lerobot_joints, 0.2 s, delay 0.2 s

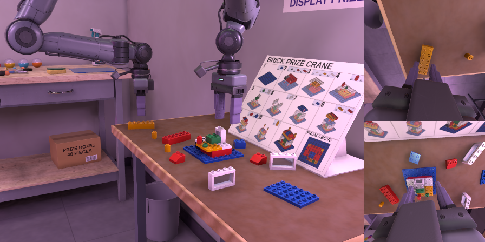R joints 67 7 -98 75 -73 -19 134, 440 5 109, 1 0 -100, 39 -92 0, 55. L joints -34 -11 16 122 2 -87 -23, 218 312 62, 0 0 -100, -3 -100 0, 30. Torso joints 573. Base. Camera 148 -866 332, 18 95 -25, 98 -18 1
{"right_j1.pos": 67.1, "right_j2.pos": 6.6, "right_j3.pos": -98.4, "right_j4.pos": 74.5, "right_j5.pos": -72.7, "right_j6.pos": -19.4, "right_j7.pos": 134.0, "right_grip.pos": 59, "left_j1.pos": -33.7, "left_j2.pos": -11.1, "left_j3.pos": 16.0, "left_j4.pos": 122.2, "left_j5.pos": 2.1, "left_j6.pos": -86.8, "left_j7.pos": -23.4, "left_grip.pos": 32, "t1.pos": 573.4, "forward.pos": 0.0, "left.pos": 0.0, "turn_left.pos": 0.0}

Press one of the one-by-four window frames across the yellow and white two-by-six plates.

{"right_j1.pos": 71.0, "right_j2.pos": 11.8, "right_j3.pos": -104.0, "right_j4.pos": 68.5, "right_j5.pos": -66.3, "right_j6.pos": -10.9, "right_j7.pos": 96.3, "right_grip.pos": 79, "left_j1.pos": -33.7, "left_j2.pos": -11.1, "left_j3.pos": 16.0, "left_j4.pos": 122.3, "left_j5.pos": 2.1, "left_j6.pos": -86.8, "left_j7.pos": -23.4, "left_grip.pos": 32, "t1.pos": 573.3, "forward.pos": 0.0, "left.pos": 0.0, "turn_left.pos": 0.0}
